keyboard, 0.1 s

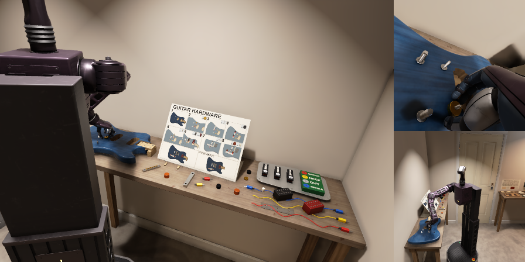R -456 591 1069, 0 100 0, 83 0 55, 26, tips 12 20 104, 21 57 105, 6 58 105, -8 36 48, -18 35 44. Base. Camera 657, 3 44 90, 100 -7 0

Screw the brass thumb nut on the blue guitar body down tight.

> q1 z2 index -1 0 0 ring 0 0 1 little 0 0 1
